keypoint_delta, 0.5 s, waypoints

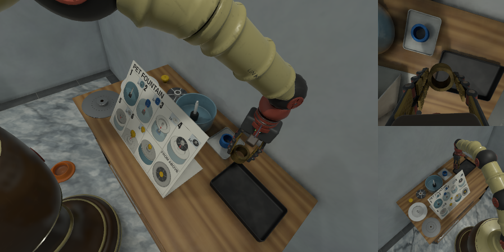R 247 530 314, -1 100 0, 84 1 -55, 55. Base. Camera 687, 10 79 61, 99 -12 0

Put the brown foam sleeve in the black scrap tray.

R537587431511500494495499504 B500500500
